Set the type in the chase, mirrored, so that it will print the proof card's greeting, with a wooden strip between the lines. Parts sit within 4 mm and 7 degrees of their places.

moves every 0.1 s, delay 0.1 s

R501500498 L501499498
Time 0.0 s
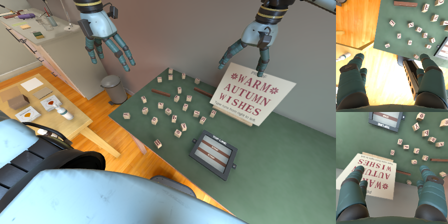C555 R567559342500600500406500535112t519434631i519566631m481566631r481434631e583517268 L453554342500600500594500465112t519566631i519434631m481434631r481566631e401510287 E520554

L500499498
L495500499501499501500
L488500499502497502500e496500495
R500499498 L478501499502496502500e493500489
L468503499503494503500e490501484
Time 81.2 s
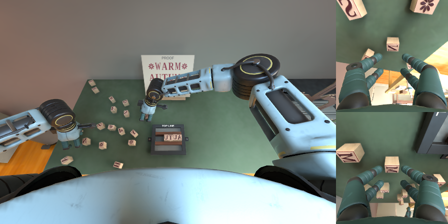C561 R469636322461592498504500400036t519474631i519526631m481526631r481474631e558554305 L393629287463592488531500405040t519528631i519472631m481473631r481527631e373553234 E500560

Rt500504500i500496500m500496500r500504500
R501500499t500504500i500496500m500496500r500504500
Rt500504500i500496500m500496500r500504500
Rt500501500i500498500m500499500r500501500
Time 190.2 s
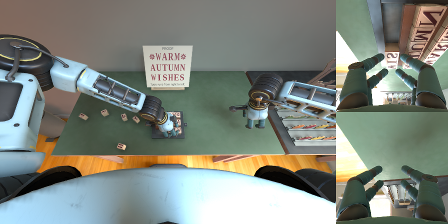C561 R596617305539592496513499599039t518473631i519527631m481528631r481473631e626547253 L507633301539592501500499600033t518525631i519476631m481484629r481516628e421542303 E500560

L494477501500489500500t500504500m500491502r500509502
L488482501500478500500t500501500m500491502r500510502
L481488503500465500500t500498500m500493502r500507502
L476492504500455500500t500498500
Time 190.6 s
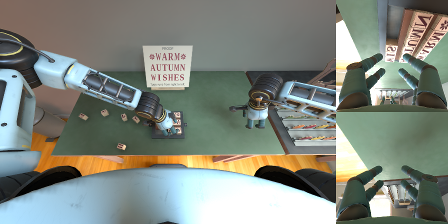C561 R596617304538592496513499599039t518473631i519527631m481528631r481473631e625547253 L505626301538592507485499599041t518530632i519473631m481476630r481524630e418538301 E500560

L472495504500447499500r500503501
L470497503500443499500
L469499502500441499500m500499500e495517499
L468500501500440500500e502517502
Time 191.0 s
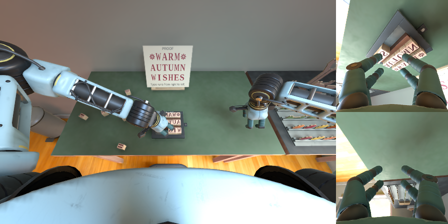C561 R596617305538592496513499599039t518473631i519527631m481528631r481473631e626547253 L496624303528592527431500572040t518528632i519472631m481473631r481527631e412542299 E500560

L467500499500440500500e506517503
L466500497500440500500e506516504
L465500494500440500500e507515503
L465500492500440501500
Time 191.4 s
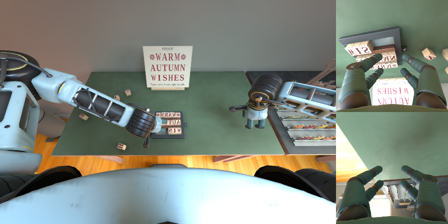C561 R596618305538592496513499599039t518473631i519527631m481528631r481473631e626547253 L484625304504592539401500511040t518528632i519472631m481473631r481527631e412548300 E500560

L465500490500440501500
L466500489500440501500
L466500487500440501500
L467501485500441501500e492514495
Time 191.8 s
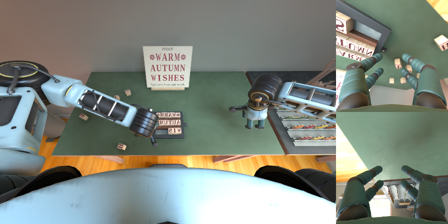C561 R596618305538592496513499599039t518473631i519527631m481528631r481473631e626547254 L472625301478592532417500444040t518528632i519472631m481473631r481527631e412554300 E500560

L468501483500441501500e489503495
L469500482500440500500e485498492
L470500481500440500500
L471500480500440500500
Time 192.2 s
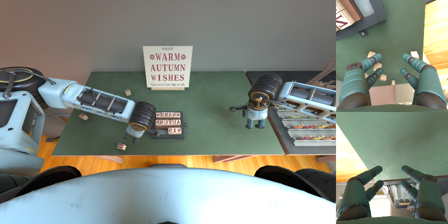C561 R596617305538592496513499599039t518473631i519527631m481528631r481473631e626547253 L461625295463592511473500404040t518528632i519472631m481473631r481527631e408556298 E500560

L472500479499441501500
L473500479499441501500
L474500478500441501500e463501468
L475500478500441500500e462497462
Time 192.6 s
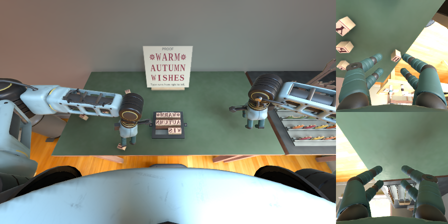C561 R596618305538592496513499599039t518473631i519527631m481528631r481473631e626547253 L452625288465592484541500409040t518528632i519472631m481473631r481527631e398559291 E500560

L477502478500443500500
L479505480500448500500
L483510483500456501500
L487513487500466501500
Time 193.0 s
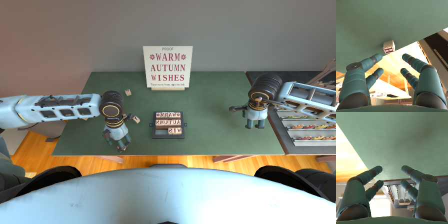C561 R596618305538592496513499599039t518473631i519527631m481528631r481473631e626547253 L445626280482592466588500453040t518528632i519472631m481473631r481527631e385558277 E500560

L492511492500479500500
hold
L498502498500497500500
hold
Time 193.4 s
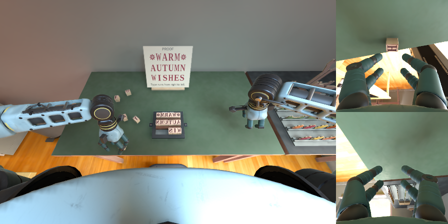C561 R596617305539592496513499599039t518473631i519527631m481528631r481473631e626547254 L442629278491592462597500476040t518528632i519472631m481473631r481527631e380558268 E500560

hold
L501508499
L501516499
L501519499
L501517500
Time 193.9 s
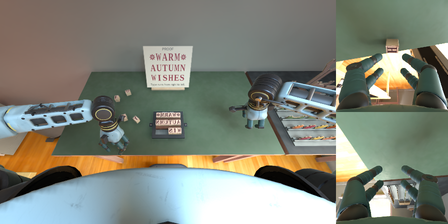C561 R596617305539592496513499599039t518473631i519527631m481528631r481473631e626547254 L442632278490592462597500476040t518528632i519472631m481473631r481527631e381559269 E500560

L500512499
L500507499t500494500i500505500m500505500r500494500
hold
Lt500494500i500505500m500505500
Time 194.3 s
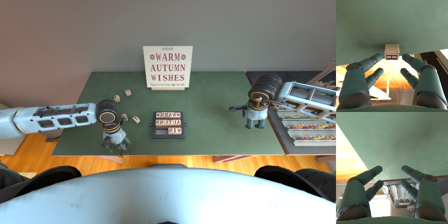C561 R596618305539592496513499599039t518473631i519527631m481528631r481473631e626547254 L442637278490592462597500476038t518527632i519473631m481473631r481527631e381561270 E500560

Lt500494500i500505500m500505500r500494500
Lt500498500i500501500m500501500r500498500
Lt500495498i500506498m500506498r500494498
L500499499t500494497i500509497m500508497r500492497
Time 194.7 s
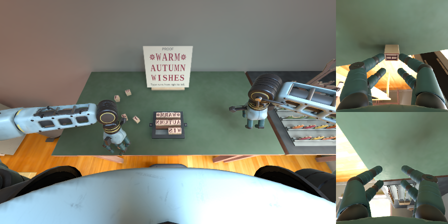C561 R596618305539592496513499599039t518473631i519527631m481528631r481473631e626547254 L442637278491592462597500476027t518521632i519477631m481479631r481520631e381561270 E500560

L500493499
L500484499t500494499i500510498m500506499
L500474499
L501468500500502500500
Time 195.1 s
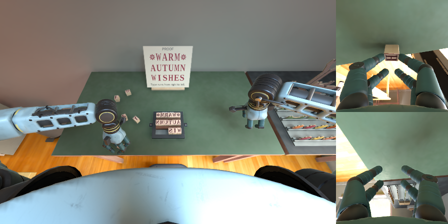C561 R596618305539592496513499599039t518473631i519527631m481528631r481473631e626547254 L443635278491592462597500476025t518520630i519478631m481486629r481513629e381560269 E500560

L511468503500509500500
L524472508500518500500
L539479514499529501500
L550486520499537501500
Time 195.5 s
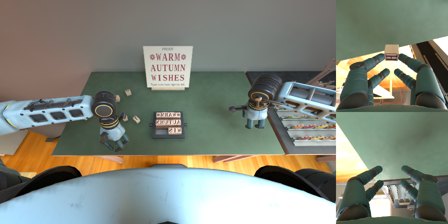C561 R596617305539592496513499599039t518473631i519527631m481528631r481473631e626547254 L446624279488592464594500467025t518520631i519478631m481488629r481512628e383558273 E500560

L558492523500543500500
L563496524500546499500e577501559
L565498523500547499500e582491550
L564500523500547499500e584486539
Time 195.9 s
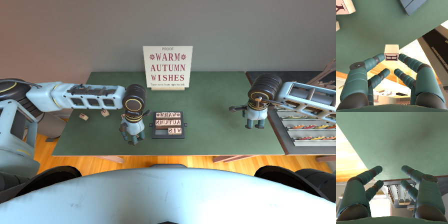C561 R596618304539592496513499599039t518473631i519527631m481528631r481473631e626547253 L463621287471592473569500428025t518520631i519478631m481488629r481512628e404560294 E500560

L561503523501544499500e578483527
L556506522501541499500e570483517
L546511518501534499500t500495498i500509497m500499500e556488509
L535514514501526499500e542498503
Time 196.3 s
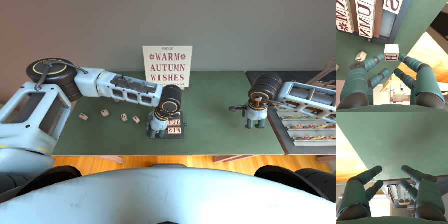C561 R596618304539592496513499599039t518473631i519527631m481528631r481473631e625547253 L484622295461592490524499403025t518520631i519478631m481488629r481512628e431555305 E500560

L521511509501516499500e523501501
hold
L502503501i500509497
L499500500500501499500m500501500r500499500
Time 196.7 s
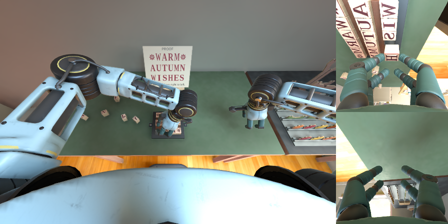C561 R596617304539592496513499599039t518473631i519527631m481528631r481473631e625547253 L494625299460592500500500400025t518520631i519479631m481487629r481512628e442554306 E500560

L499500499
hold
hold
L498507500501500500500
L498513501502500500500
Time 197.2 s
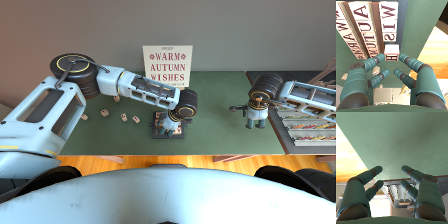C561 R596617304539592496513499599039t518473631i519527631m481528631r481473631e625547253 L494625299461592500499500400025t518520631i519479631m481488629r481512628e442554306 E500560

L498516501
L499515500
L500510501
L500505502
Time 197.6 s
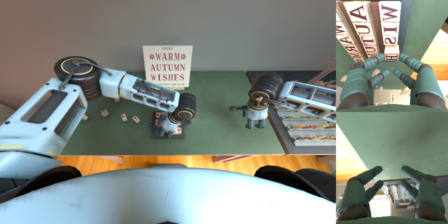C561 R596617304539592496513499599039t518473631i519527631m481528631r481473631e625547253 L494630300461592501499501400025t518520631i519479631m481488629r481511628e443556306 E500560

L499502502
L499502501
L499504500
L500507499
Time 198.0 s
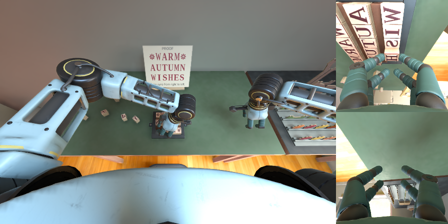C561 R596617304538592496513499599039t518473631i519527631m481528631r481473631e625547253 L494631301461592501499501400025t518520631i519479631m481488629r481511628e443557306 E500560

L500508499
L501507498
L501505498
hold
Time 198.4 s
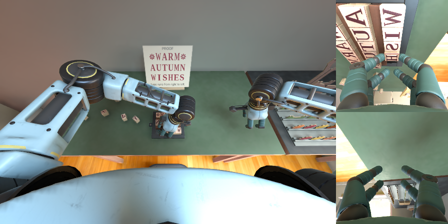C561 R596617304539592496513499599039t518473631i519527631m481528631r481473631e625547253 L494634301461592501499501400025t518520631i519479631m481488629r481511628e443558306 E500560

L500501499
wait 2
Lt500496499i500507498
Lt500499500i500502500
L499500499t500501500i500499500m500499500r500501500
Lt500503500i500497500m500496500r500503500
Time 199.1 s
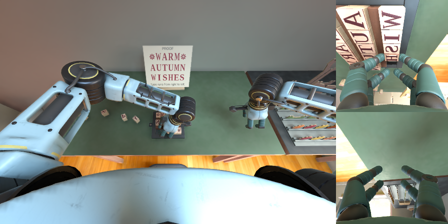C561 R596617304539592496513499599039t518473631i519527631m481528631r481473631e626547253 L494634300461592502499501400026t518521631i519478631m481488629r481511628e444559306 E500560

Lt500503500i500497500r500504500
hold
Li500497500
Lt500499500i500497500
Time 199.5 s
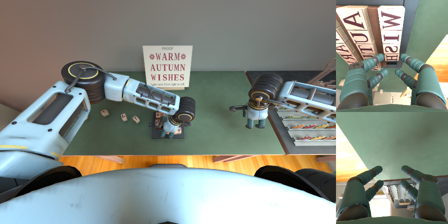C561 R596617305538592496513499599039t518473631i519527631m481528631r481473631e625547253 L494635300461592502499501400030t518524631i519477631m481484629r481515628e444559306 E500560

L499499500t500499500i500496500
L499495499
L499490499
L499482499i500496500
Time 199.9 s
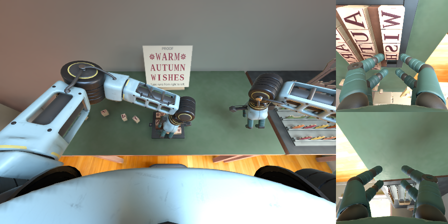C561 R596617305539592496513499599039t518473631i519527631m481528631r481473631e625547253 L494634300461592502499501400031t518523631i519475631m481484629r481515628e444559306 E500560

L497477499t500504500i500495500m500492501r500507501
L485478501500496500500t500505500i500499500m500491501r500510502
L470482503500492500500m500491502r500510502
L452488507500486500500m500494502r500507502e454487497
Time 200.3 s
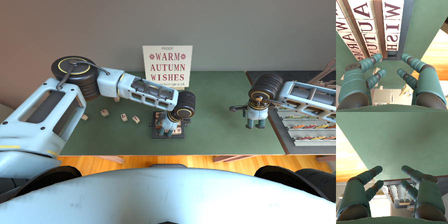C561 R596617304538592496513499599039t518473631i519527631m481528631r481473631e625547253 L492627301461592501502502400039t518527631i519472631m481478630r481522630e441556306 E500560

Re500498501 L438492509500482500500m500496501r500504501
L429496511500480501500
L424498511499478501500m500498500r500502500
L422500511499478501500
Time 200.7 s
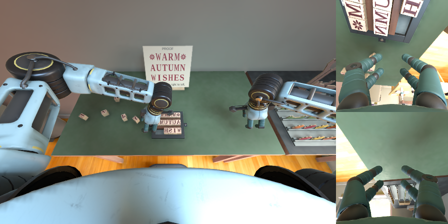C561 R596617304538592496513499599039t518473631i519527631m481528631r481473631e626547253 L472625304462592493521502402039t518528631i519472631m481473631r481526631e423551304 E500560

L421500512499477500500
L420500512500477500500
L420500512500477501500
L419500512500477501500
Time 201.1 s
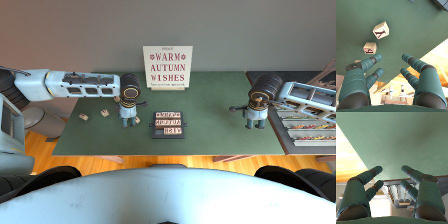C561 R596617304538592496513499599039t518473631i519527631m481528631r481473631e626547253 L446625308466592482547500412039t518528631i519472631m481473631r481528631e400550292 E500560

L420500512500478501500e461497457
L420500512500478501500e469497460
L420500512500477501500e476498464
L419500513500477501500
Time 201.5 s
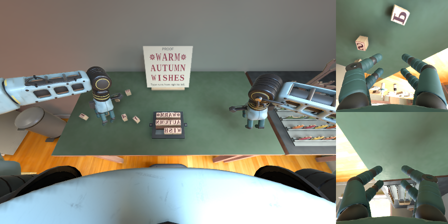C561 R596617305538592496513499599039t518473631i519527631m481528631r481473631e626547253 L419625313472592474568500427039t518528631i519472631m481472631r481528631e385550277 E500560

L420500513500477501500
L423502512500479501500
L429505511500480501500
L441510509500483501500
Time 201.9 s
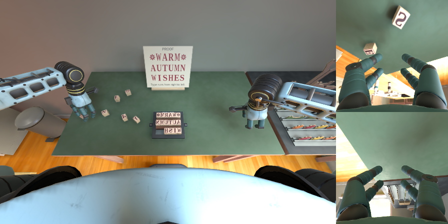C561 R596618305539592496513499599039t518473631i519527631m481528631r481473631e626547253 L394625318480592467585499447039t518528631i519472631m481472631r481528631e380550268 E500560

L454513507500487501500
L471511504
L486506502501497501500
L495502500
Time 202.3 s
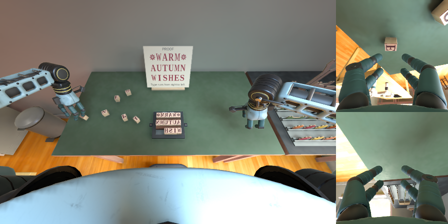C561 R596618304539592496513499599039t518473631i519527631m481528631r481473631e626547253 L379629320485592463592499460039t518528631i519472631m481472631r481528631e380552268 E500560

hold
hold
hold
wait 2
L501499500
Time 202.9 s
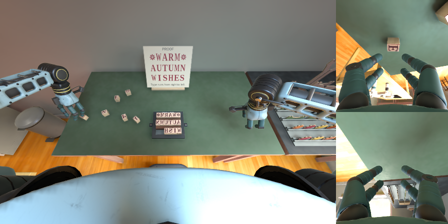C561 R596618305539592496513499599039t518473631i519527631m481528631r481473631e626547253 L379630320484592464592500460039t518528631i519472631m481472631r481528631e380552268 E500560

hold
hold
L501499499
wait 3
L502508499500501500500
L503516499
L503519499e504503508
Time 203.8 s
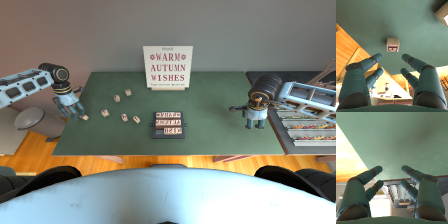C561 R596618305539592496513499599039t518473631i519527631m481528631r481473631e626547253 L379630320484592464592500460039t518528631i519472631m481472631r481528631e380552269 E500560

L501517499500501500500
L500511499
L500507498t500495500i500504500m500505500r500495500
hold
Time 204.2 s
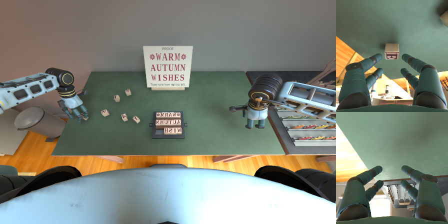C561 R596617304539592496513499599039t518473631i519527631m481528631r481473631e626547253 L379636320484592464591500459039t518528631i519472631m481472631r481528631e381553271 E500560

Lt500495500i500504500m500505500
Lt500495500i500504500m500505500r500495500
Lt500495500i500504500m500505500r500495500
Li500504500
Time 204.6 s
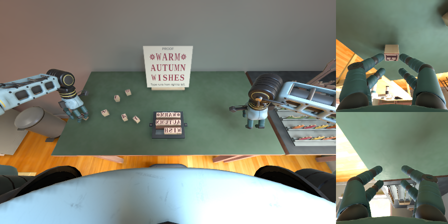C561 R596617305539592496513499599039t518473631i519527631m481528631r481473631e626547253 L379636320484592464591500459029t518522631i519477631m481478631r481523631e381553271 E500560

Lt500498499i500502499m500502499r500498499
Lt500495498i500508498m500506498r500495498
L500498499m500506498r500494498
L500492499t500494498i500509497m500506498r500494498
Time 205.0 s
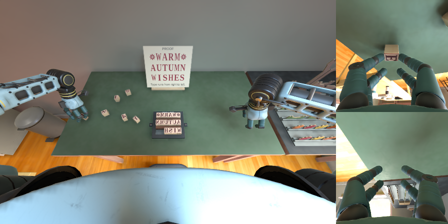C561 R596617305539592496513499599039t518473631i519527631m481528631r481473631e626547253 L379636320484592464591500459026t518520631i519477631m481482630r481518630e381553271 E500560

L500484499t500495499i500509498r500496499
L500474499
L503467499
L516468496500504500500
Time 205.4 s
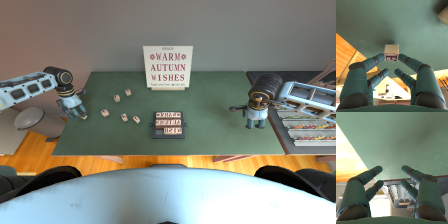C561 R596617304539592496513499599039t518473631i519527631m481528631r481473631e626547253 L379632320484592465591500459025t518520631i519478631m481487629r481513629e380552269 E500560

L531472493500509500500
L551479489499516500500
L565485486499520500500e502494506
L575491484499523500500e507495513
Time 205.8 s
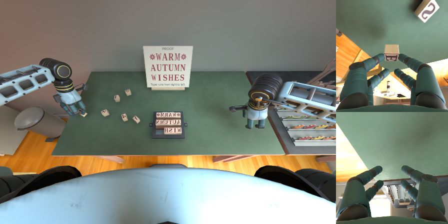C561 R596617305539592496513499599039t518473631i519527631m481528631r481473631e626547253 L388623319481592467587500451025t518520631i519478631m481488628r481513628e379550266 E500560

L581496483500524500500e512495523
Re499498501 L583499482500524499500e518497532
L584500482499525499500e525498539
L584500482499525499500e533499545
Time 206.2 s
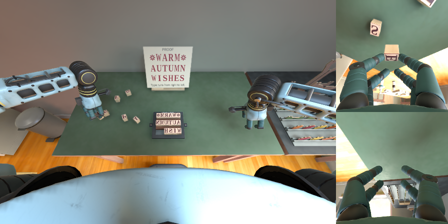C561 R596618305539592496513499599039t518473631i519527631m481528631r481473631e626547254 L414621314471592473570501429025t518520631i519478631m481488628r481513628e382549273 E500560

L584500482499525499500e540501548
L584500482499525499500e550502550
L585500482499525499500e557503549
L585500482500525499500e565504546
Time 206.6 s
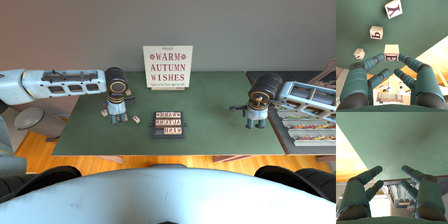C561 R596617305539592496513499599039t518473631i519527631m481528631r481473631e626547253 L442620308464592482546501411025t518520631i519478631m481488628r481513628e395548288 E500560

L584501482500524498500e571505540
L580504483500523498500e574506532
L574507484499522499500
L562511486499519499500
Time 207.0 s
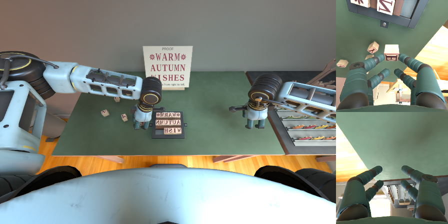C561 R596617304539592496513499599039t518473631i519527631m481528631r481473631e626547253 L469621303461592493519501402025t518520631i519478631m481488628r481513628e418549302 E500560

L549514489500515499500
L530512492500509498500
hold
hold
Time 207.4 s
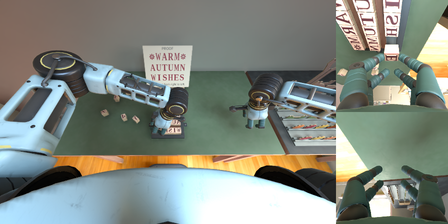C561 R596617304539592496513499599039t518473631i519527631m481528631r481473631e625547253 L487624300460592500501500400025t518520631i519478631m481488628r481513628e436552306 E500560

hold
L500500499
hold
L499503500
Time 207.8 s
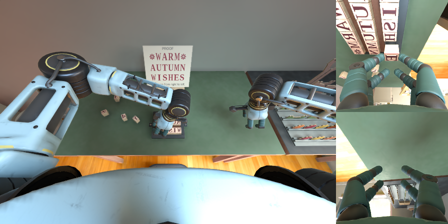C561 R596617304539592496513499599039t518473631i519527631m481528631r481473631e626547253 L488625299461592500500500400025t518520631i519478631m481488628r481513628e437553306 E500560

L498510500501500500500
L498515501502500501500
L499516500
L500513500
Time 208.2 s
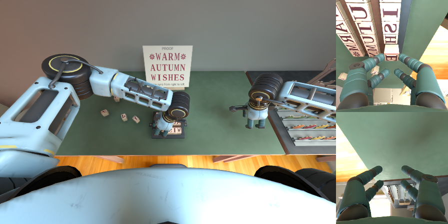C561 R596617304539592496513499599039t518473631i519527631m481528631r481473631e626547253 L488628300460592501500501400025t518520631i519478631m481488628r481513628e437554306 E500560

L500508501
hold
L499501501
L499503501
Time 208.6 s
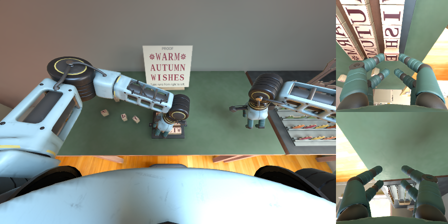C561 R596617304538592496513499599039t518473631i519527631m481528631r481473631e625547253 L488631300460592502500501400025t518520631i519478631m481488628r481513628e438556306 E500560

L499506500
L500507499
L501507499
L501506499
